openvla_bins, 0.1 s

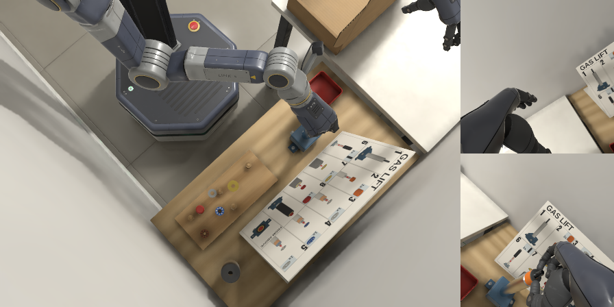R 213 -78 1176, 5 20 98, 78 60 -16, 10, tips 17 29 106, 18 63 108, 6 44 67, -10 42 59, -21 41 54. L 420 -269 1007, 0 17 99, -73 -67 12, 96, tips 15 12 123, 21 -106 124, 4 -106 125, -13 -107 122, -28 -104 102. Camera 1351, 0 -17 -98

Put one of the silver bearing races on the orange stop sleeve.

128 128 128 128 128 128 22 128 128 128 128 128 128 128 128 128 128 128 129 128 128 128 128 128 128 128 128 128 255 128 128 128 128 128 128 128 128 128 128 128 128 128 128 128
